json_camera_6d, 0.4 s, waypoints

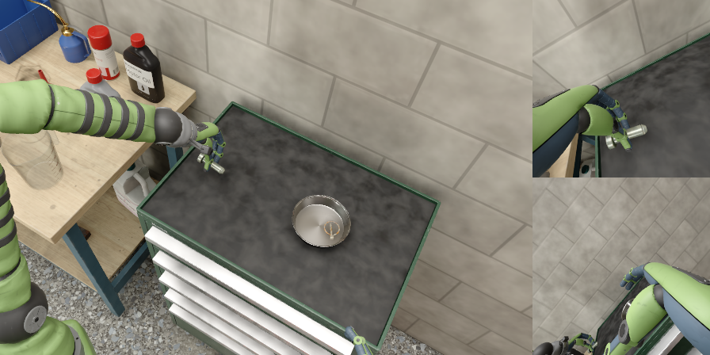R 81 291 750, -40 -71 58, 91 -33 24, 118, tips 15 -28 141, 23 110 144, 6 110 144. L -146 -40 1179, 2 61 79, -48 70 -53, 15, tips 14 -24 146, 24 -53 144, 6 -54 145. Camera 1031, 7 -57 -82
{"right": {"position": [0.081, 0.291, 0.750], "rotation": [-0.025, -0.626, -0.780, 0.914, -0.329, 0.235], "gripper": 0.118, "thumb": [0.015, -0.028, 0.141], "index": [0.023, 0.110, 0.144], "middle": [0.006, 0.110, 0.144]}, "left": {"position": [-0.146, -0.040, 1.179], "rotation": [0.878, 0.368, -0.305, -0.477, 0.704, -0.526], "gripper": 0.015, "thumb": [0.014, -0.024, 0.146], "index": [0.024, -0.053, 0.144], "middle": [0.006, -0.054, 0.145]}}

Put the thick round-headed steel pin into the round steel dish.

{"right": {"position": [0.081, 0.291, 0.750], "rotation": [-0.025, -0.625, -0.780, 0.915, -0.330, 0.234], "gripper": 0.118, "thumb": [0.015, -0.028, 0.141], "index": [0.023, 0.110, 0.144], "middle": [0.006, 0.110, 0.144]}, "left": {"position": [-0.021, 0.015, 1.137], "rotation": [0.793, 0.472, -0.385, -0.609, 0.629, -0.483], "gripper": 0.000, "thumb": [0.018, -0.050, 0.146], "index": [0.020, -0.038, 0.136], "middle": [0.006, -0.041, 0.139]}}
